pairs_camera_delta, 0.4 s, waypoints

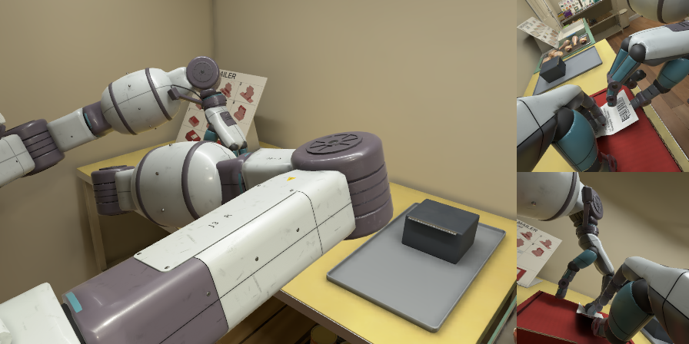R -108 23 987, 45 41 79, 59 -80 8, 14, tips 22 32 152, 24 79 154, 9 54 88. L -95 9 1067, -18 90 40, -79 -38 49, 61, tips 22 -17 154, 30 -100 155, 6 -97 154. Base. Camera 1377, 0 -92 -40

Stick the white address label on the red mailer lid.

R: position x=-2 y=+0 z=-2 rotation rx=-0.1 ry=-0.1 rz=+0.0 grip=+2 thumb thumb_x=+0 thumb_y=-1 thumb_z=+0 index index_x=+0 index_y=+1 index_z=+0 middle middle_x=+0 middle_y=+0 middle_z=+4 | L: position x=+0 y=+6 z=+3 rotation rx=+0.1 ry=-0.4 rz=+1.1 grip=+6 thumb thumb_x=+0 thumb_y=+0 thumb_z=+0 index index_x=+0 index_y=+1 index_z=+0 middle middle_x=-1 middle_y=-11 middle_z=+3 | base forward=+0 left=+0 turn_left=+0.0
